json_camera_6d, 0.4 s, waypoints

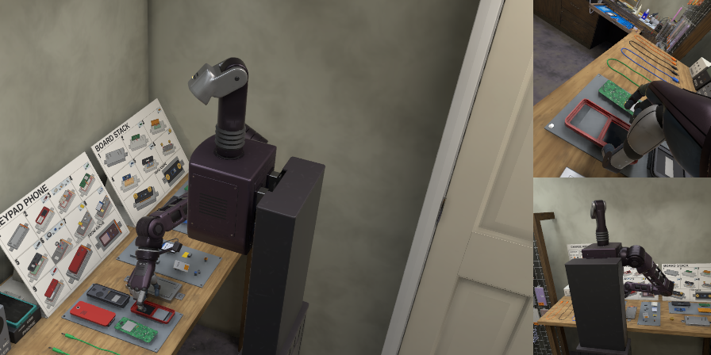R -316 340 1640, 12 88 46, -34 47 -81, 37, tips 13 5 99, 13 74 96, 5 36 62, -9 34 56, -18 33 50. Base. Camera 2077, 9 -84 -53
{"arm": {"position": [-0.316, 0.340, 1.640], "rotation": [0.932, 0.059, -0.357, -0.342, 0.469, -0.814], "gripper": 0.037, "thumb": [0.013, 0.005, 0.099], "index": [0.013, 0.074, 0.096], "middle": [0.005, 0.036, 0.062], "ring": [-0.009, 0.034, 0.056], "little": [-0.018, 0.033, 0.050]}, "base": [0.000, 0.000, 0.000]}

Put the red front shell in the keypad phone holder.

{"arm": {"position": [-0.314, 0.345, 1.642], "rotation": [0.932, 0.060, -0.357, -0.342, 0.470, -0.814], "gripper": 0.038, "thumb": [0.013, 0.005, 0.095], "index": [0.013, 0.074, 0.096], "middle": [0.005, 0.036, 0.063], "ring": [-0.009, 0.034, 0.055], "little": [-0.017, 0.033, 0.050]}, "base": [0.000, 0.000, 0.000]}
